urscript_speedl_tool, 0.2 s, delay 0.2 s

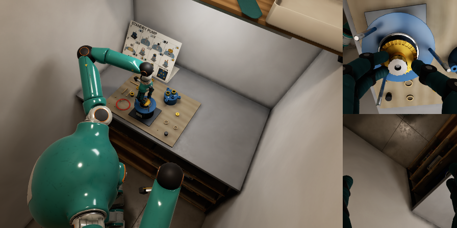R 55 786 184, 0 100 0, -16 0 99, 126, tips 0 -75 146, 12 74 147, -12 74 147. L -47 985 787, 0 100 0, 65 0 76, 30, tips 0 24 146, 12 -23 146, -12 -23 147. Base. Camera 1145, 9 82 57, 99 -11 0

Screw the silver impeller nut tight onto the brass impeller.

speedl(in_tool([0.000, 0.000, 0.000, 0.00, 0.00, 0.00]), a=5) # right
rq_move(0) # right
set_thumb([0.000, 0.000, 0.000]) # right
set_index([0.000, 0.000, 0.000]) # right
set_middle([0.000, 0.000, 0.000]) # right
speedl(in_tool([0.004, -0.004, 0.000, 0.00, -0.01, -2.18]), a=5) # left
rq_move(194) # left
set_thumb([0.000, 0.000, 0.000]) # left
set_index([0.000, 0.000, 0.000]) # left
set_middle([0.000, 0.000, 0.000]) # left
set_base([0.000, 0.000, 0.00])
